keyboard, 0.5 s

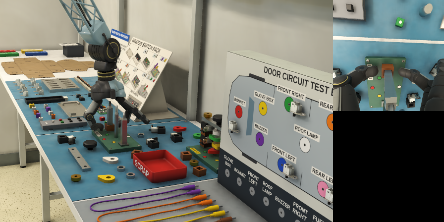R -175 538 1589, 8 100 3, 91 -8 41, 48, tips 0 -37 158, 30 124 158, 0 34 160, -30 124 157. Base. Camera 564, 1 28 96, 100 -4 0

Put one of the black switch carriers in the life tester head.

> r20 index 0 0 -1
